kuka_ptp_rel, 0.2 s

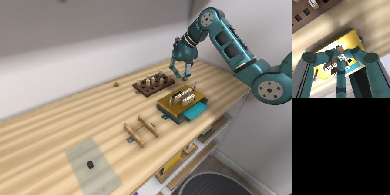R joints -3 8 116 12 -89 149, 460 20 929, 2 -16 -99, -82 -56 7, 13, tips 0 -15 152, 13 7 152, -12 7 152. Torso joints 744. Base. Camera 95 487 1261, 62 -47 -63, -58 -81 2

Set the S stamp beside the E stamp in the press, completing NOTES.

PTP_REL {A1 0.36, A2 -7.26, A3 8.83, A4 0.21, A5 -1.61, A6 0.06}
GRIP(0.0)
